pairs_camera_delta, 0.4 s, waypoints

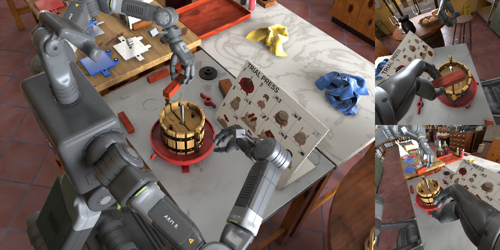R 94 63 1087, -66 38 65, 16 -77 62, 13, tips 15 33 124, 24 61 125, 6 61 126, -10 40 66, -21 39 60. L -33 -165 1299, -21 81 55, -83 -44 34, 23, tips 15 -27 124, 24 -65 125, 6 -65 125, -10 -43 56, -22 -42 51. Base. Camera 1185, 0 -63 -78

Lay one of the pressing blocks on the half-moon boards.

R: position x=+0 y=+0 z=+0 grip=-1 thumb thumb_x=+0 thumb_y=+0 thumb_z=+0 index index_x=+0 index_y=+0 index_z=+0 middle middle_x=+0 middle_y=-1 middle_z=+0 ring ring_x=+0 ring_y=+0 ring_z=+0 little little_x=+0 little_y=+0 little_z=+0 | L: position x=+13 y=+41 z=-15 rotation rx=-0.1 ry=+10.4 rz=+13.7 grip=-15 thumb thumb_x=+1 thumb_y=-15 thumb_z=-4 index index_x=-1 index_y=+8 index_z=-2 middle middle_x=+0 middle_y=+7 middle_z=-2 ring ring_x=+0 ring_y=+0 ring_z=+0 little little_x=+1 little_y=+1 little_z=+1 | base forward=+0 left=+0 turn_left=+0.0
